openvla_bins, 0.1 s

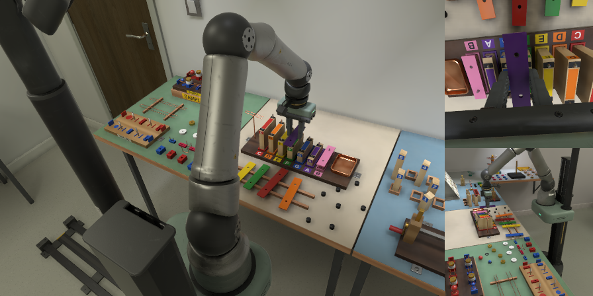R 244 -50 1040, 11 75 65, -82 -31 49, 27. Base. Camera 810, -12 -75 -65

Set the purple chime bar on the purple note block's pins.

146 134 133 128 127 126 56 128 128 128
